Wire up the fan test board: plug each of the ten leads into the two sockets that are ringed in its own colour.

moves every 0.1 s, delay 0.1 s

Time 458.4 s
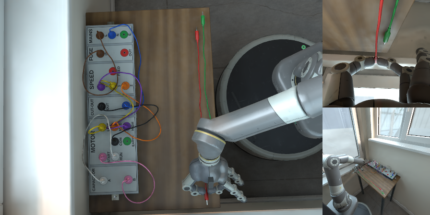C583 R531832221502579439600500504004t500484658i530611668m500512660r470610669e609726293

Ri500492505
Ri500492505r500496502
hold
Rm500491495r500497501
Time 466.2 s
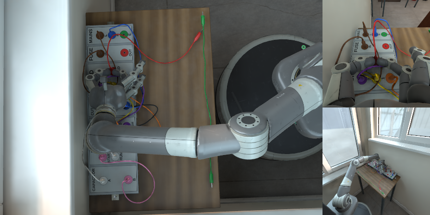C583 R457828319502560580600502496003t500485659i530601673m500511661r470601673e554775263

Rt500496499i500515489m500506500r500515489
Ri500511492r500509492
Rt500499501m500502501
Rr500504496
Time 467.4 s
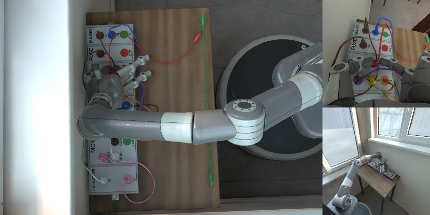C583 R457827321508571570599484505012t500481658i530623659m500517660r470617664e550771271

Rt500504500i500502498m500497500r500508493
Rt500505500m500495500
R501500500m500495500
Rt500499499i500502498m500495500
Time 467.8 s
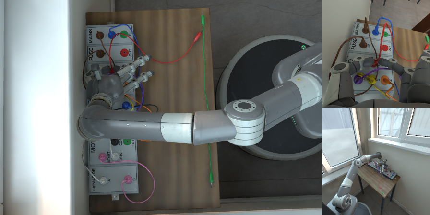C583 R457827321508571570599485505006t500484659i530623659m500514660r470621661e551771271

R501502500t500503497m500495497
R500504500t500512493i500499501m500482489r500501499
R500505500t500520487i500496503m500472479r500497502
R500506500t500523485i500492506m500468475r500493505
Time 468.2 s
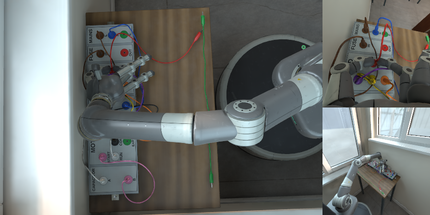C583 R457827321507571570599485505005t500483658i530621660m500512660r470620661e551771271

R501508500i500491507r500493506
R501510500i500492506r500495503
R501512499i500492505r500498501
R501513500t500523484i500493505r500497502
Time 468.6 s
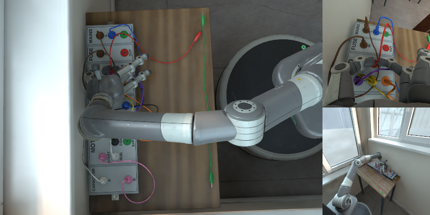C583 R457829321507571570599485505004t500484658i530612668m500512660r470610669e550772271

R501513500i500493504r500493504
Ri500494504
R501513499t500522485i500498501r500496502
Ri500497501r500496502
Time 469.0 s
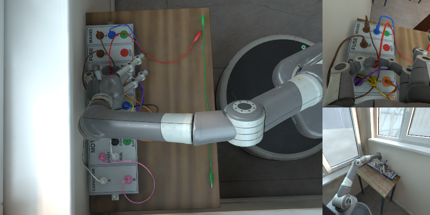C583 R457829322506571570599486505004t500485658i530604672m500512659r470604672e550772271

Ri500499500r500496502
Ri500497501
R502507499i500496502r500496502
R502501499
R502499499t500517489i500503498m500474482r500504498
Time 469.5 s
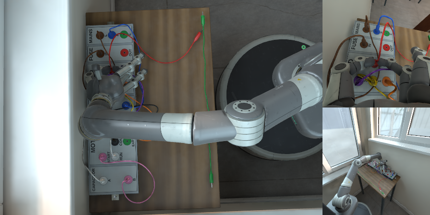C583 R457829321507571570599485505004t500484658i530600674m500512660r470598675e550772271

R502500499500500499500t500506495i500516490m500490493r500516491
Rt500498499i500521486m500504499r500516490
Rt500496499i500519487m500507500r500521484
Rt500496500i500513490m500508501r500513489
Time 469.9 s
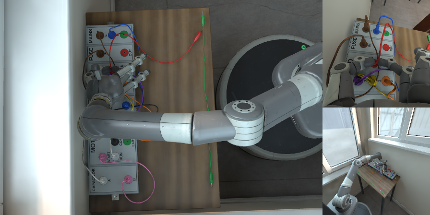C583 R457829321507571570599485505005t500483658i530611667m500511659r470611668e550772271

R501500500r500513489
Rt500498500m500501501r500510491
R500499500t500499500r500505496
R500492493t500501500r500505496
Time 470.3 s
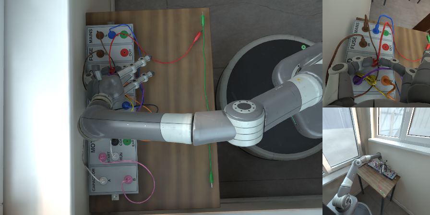C583 R457829321508571570599484505015t500480658i530624658m500519660r470621660e550772271

R501483485
R501477479r500501499
R502474478500499499500r500501499
R507470485499495494500
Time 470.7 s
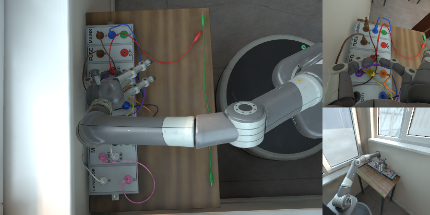C583 R457822315507571570599484505014t500480658i530624657m500518660r470624658e551772270

R514466493497489487500
R524473506495483481500
R533486517494480478500e529460509
R536495521494479477500e530460512
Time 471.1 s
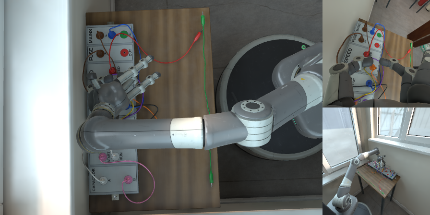C583 R464809312509572568592468522014t500480658i530624657m500518660r470623658e556764271

R534499520494479478500
R531501518494479478500
R530501519493478477500
R530500519493478478500
